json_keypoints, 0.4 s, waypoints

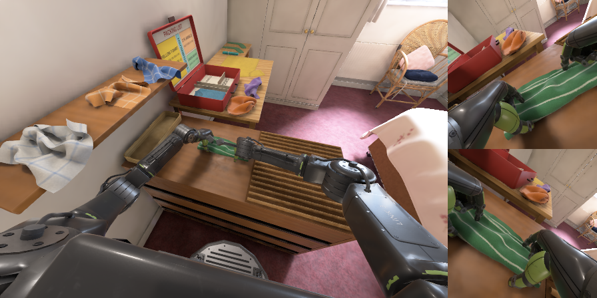R 580 49 716, 10 14 -99, 99 -4 9, 49, tips 15 3 126, 15 91 127, 6 43 73, -10 40 65, -21 39 59. L 598 199 717, 7 -15 -99, -99 15 -9, 28, tips 15 -16 126, 16 -75 127, 6 -44 71, -10 -40 63, -21 -39 56. Base. Head 12 50. Camera 99 17 1315, 63 13 -77, 21 -98 0
{"right": {"points": [568.1, 31.9, 834.6, 545.2, 50.2, 713.2, 614.3, 47.5, 719.6], "thumb": [15.2, 2.8, 125.9], "index": [15.1, 91.1, 126.6], "middle": [6.3, 43.4, 73.2], "ring": [-9.7, 40.1, 65.1], "little": [-21.0, 39.3, 58.6]}, "left": {"points": [590.1, 217.9, 834.9, 574.6, 202.9, 714.5, 621.9, 195.9, 718.8], "thumb": [15.2, -16.3, 126.4], "index": [15.8, -74.9, 126.6], "middle": [6.2, -43.6, 71.3], "ring": [-9.6, -40.1, 62.9], "little": [-21.3, -39.5, 56.4]}, "base": [0.0, 0.0, 0.000], "head": [0.208, 0.872]}

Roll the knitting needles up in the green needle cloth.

{"right": {"points": [573.4, 31.2, 826.0, 542.0, 49.4, 705.0, 620.7, 46.3, 709.8], "thumb": [15.2, -3.6, 124.7], "index": [15.2, 97.3, 125.5], "middle": [6.3, 43.6, 74.3], "ring": [-9.7, 40.1, 66.2], "little": [-20.7, 39.3, 59.2]}, "left": {"points": [594.7, 217.3, 826.2, 560.1, 205.1, 705.1, 638.9, 193.4, 710.1], "thumb": [15.2, 3.2, 124.4], "index": [15.2, -98.3, 125.3], "middle": [6.2, -43.6, 74.5], "ring": [-9.6, -40.2, 65.6], "little": [-21.4, -39.5, 59.1]}, "base": [0.1, 0.0, 0.000], "head": [0.206, 0.872]}
